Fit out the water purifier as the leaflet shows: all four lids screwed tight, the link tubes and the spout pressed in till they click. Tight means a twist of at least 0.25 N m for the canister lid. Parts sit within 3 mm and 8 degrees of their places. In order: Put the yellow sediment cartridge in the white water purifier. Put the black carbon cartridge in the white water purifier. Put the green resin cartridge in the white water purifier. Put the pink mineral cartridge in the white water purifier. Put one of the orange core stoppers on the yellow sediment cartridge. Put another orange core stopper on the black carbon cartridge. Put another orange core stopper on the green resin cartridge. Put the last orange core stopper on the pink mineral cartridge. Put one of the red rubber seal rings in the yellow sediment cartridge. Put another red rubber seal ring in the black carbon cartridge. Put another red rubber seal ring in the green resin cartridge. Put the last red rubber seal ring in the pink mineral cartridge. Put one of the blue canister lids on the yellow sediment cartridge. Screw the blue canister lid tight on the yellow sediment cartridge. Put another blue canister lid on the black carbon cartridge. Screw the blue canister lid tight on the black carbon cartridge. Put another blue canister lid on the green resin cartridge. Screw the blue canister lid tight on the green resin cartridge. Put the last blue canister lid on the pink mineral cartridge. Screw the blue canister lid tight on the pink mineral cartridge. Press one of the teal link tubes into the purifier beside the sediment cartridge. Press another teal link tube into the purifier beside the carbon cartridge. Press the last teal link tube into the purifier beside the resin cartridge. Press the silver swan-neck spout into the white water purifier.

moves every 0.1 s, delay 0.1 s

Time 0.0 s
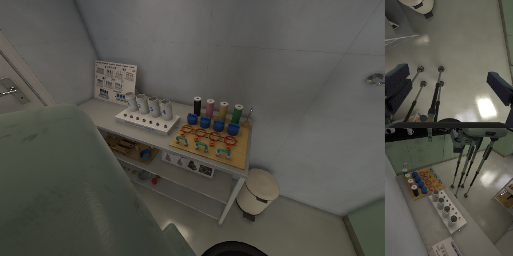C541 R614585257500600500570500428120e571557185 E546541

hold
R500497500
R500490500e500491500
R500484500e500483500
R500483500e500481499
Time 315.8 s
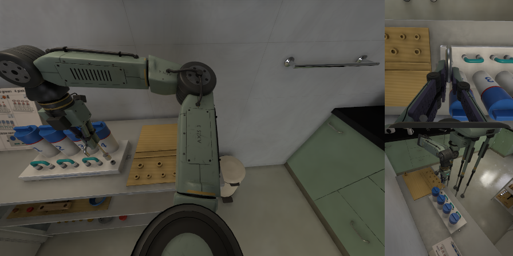C545 R407588322500600497400500491008e496543331 E495545

R500512501500501499500e500502501
R500512500e501501500
R500510499
R500509500
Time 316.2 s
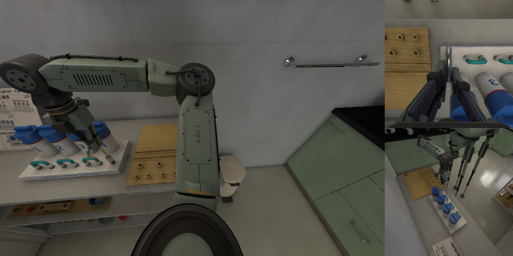C545 R407592322501600497400501492008e495544332 E495545

R500508500
R500505500
R500504500
hold
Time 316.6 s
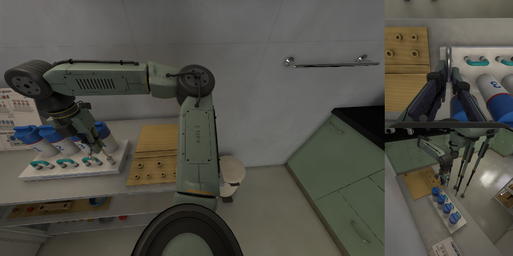C545 R407595322501600498400501492008e495545332 E495545

hold
R500502500
R500500500
R500499499
hold
hold
R500499500500500500516
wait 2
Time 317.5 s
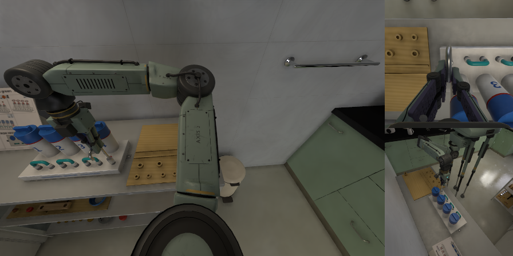C545 R407595322501600498400501492008e496545332 E495545

R500500500
hold
hold
R500495500
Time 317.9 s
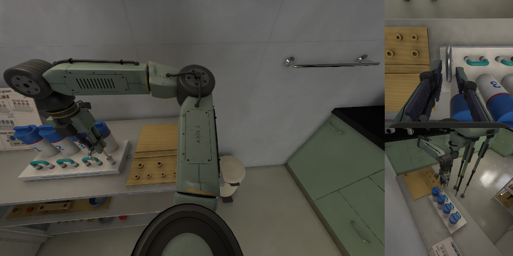C545 R407595322501600498400501492024e496545332 E495545

R500487500
R500476500e498489495
R500466499e497483492
R499461497e496483492
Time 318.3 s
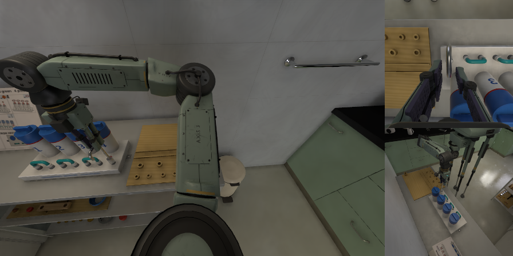C545 R407591322501600498400501492024e495542331 E495545

R500464494e492494497
R500473494e492502501
R500483495
R500490496
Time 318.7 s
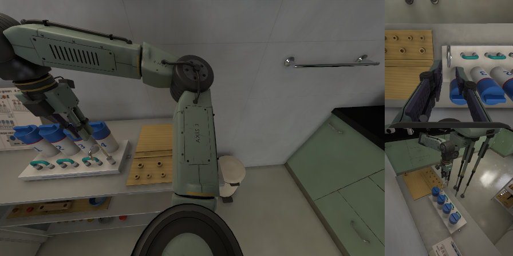C545 R407574320501600498400501492024e493539329 E495545

hold
hold
hold
hold
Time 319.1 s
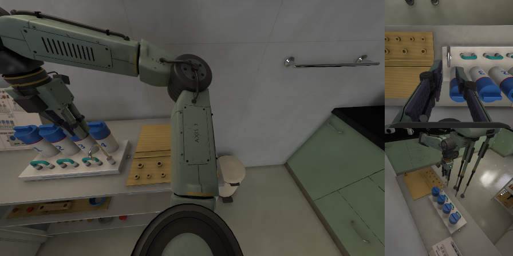C545 R407571319501600498400501492024e492538329 E495545

hold
hold
hold
hold
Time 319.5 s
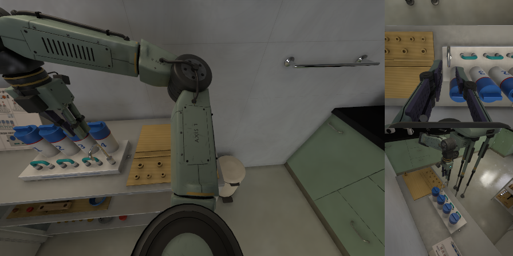C545 R407571319501600498400501492024e492538329 E495545

hold
hold
hold
hold
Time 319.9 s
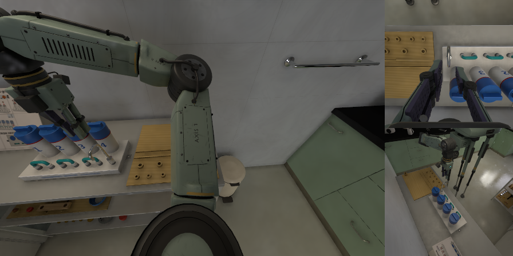C545 R407571319501600498400501492024e492538329 E495545

done
